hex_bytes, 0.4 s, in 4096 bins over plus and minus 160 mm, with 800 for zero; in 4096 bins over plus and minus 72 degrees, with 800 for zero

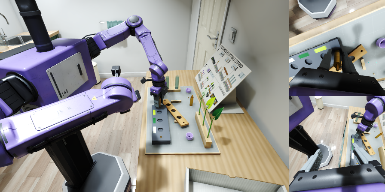R -100 363 487, -8 66 75, 95 -17 25, 94. L 50 557 719, 0 100 0, 56 0 83, 33. Base. Camera 1449, -3 57 82, 100 6 0

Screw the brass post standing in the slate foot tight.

8008008008008008000008007FE8037FE802593A54800800800
